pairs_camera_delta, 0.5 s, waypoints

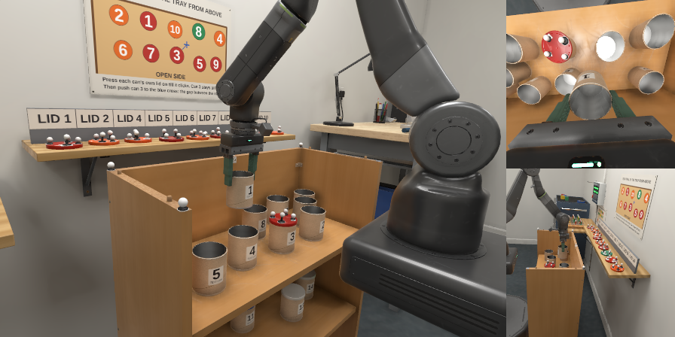R -35 27 780, -7 96 26, -72 13 -68, 70. Base. Camera 390, 4 -97 -22

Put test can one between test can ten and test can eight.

position x=-63 y=+19 z=-16 rotation rx=+0.0 ry=+0.3 rz=+0.5 grip=-6 | base forward=+0 left=+0 turn_left=+0.0
